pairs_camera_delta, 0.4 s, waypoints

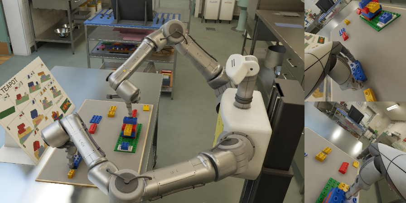R -102 25 1418, 0 70 71, 12 -71 70, 71, tips 9 -7 134, 16 112 134, 6 47 80, -11 44 71. L -319 241 1210, -3 87 50, -12 49 -86, 39, tips 12 -13 134, 17 -87 135, 7 -48 68, -11 -46 60. Base. Camera 1702, 3 -87 -50

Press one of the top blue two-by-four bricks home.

R: position x=-2 y=-4 z=-5 rotation rx=+2.0 ry=+0.1 rz=-0.6 grip=+6 thumb thumb_x=-1 thumb_y=-6 thumb_z=-2 index index_x=+0 index_y=+0 index_z=+0 middle middle_x=+0 middle_y=+0 middle_z=+0 ring ring_x=+0 ring_y=+0 ring_z=+0 | L: grip=-16 thumb thumb_x=+1 thumb_y=-18 thumb_z=-2 index index_x=+1 index_y=+19 index_z=-2 middle middle_x=+0 middle_y=+0 middle_z=+0 ring ring_x=+0 ring_y=+0 ring_z=+0 | base forward=+0 left=+0 turn_left=+0.0
